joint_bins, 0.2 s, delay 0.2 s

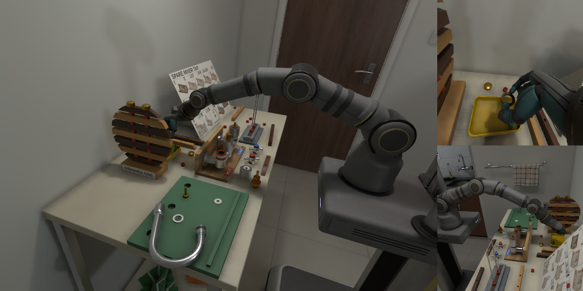R joints -4 61 -11 54 11 22 36, 736 8 76, 22 35 -91, 83 -56 -1, 13, tips 14 21 91, 15 56 92, 5 38 53. Torso joints 573. Base. Camera 303 693 493, 27 -83 -49, -94 -34 6

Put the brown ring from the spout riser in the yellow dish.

128 128 128 128 128 128 128 0 127 126 129 127 130 129 128 128 129 128 128 128 128
